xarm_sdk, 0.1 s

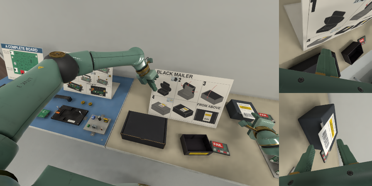R 567 -519 93, 88 -27 -40, 41 0 91, 50. L 568 35 206, 2 -51 -86, -49 -76 43, 0. Base. Camera 113 18 631, 68 16 -72, 23 -97 0
right.set_servo_cartesian([566.5, -519.4, 93.0, 113.6, 6.4, 75.6])
right.set_gripper_position(389)
left.set_servo_cartesian([568.2, 35.1, 205.6, 153.2, -15.3, -25.2])
left.set_gripper_position(0)
base.move(0.0, 0.0, 0.0)

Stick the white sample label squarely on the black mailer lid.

right.set_servo_cartesian([582.3, -519.1, 93.3, 113.7, 6.4, 75.6])
left.set_servo_cartesian([568.5, 35.4, 205.4, 153.3, -15.3, -25.3])
base.move(0.0, 0.1, 0.0)
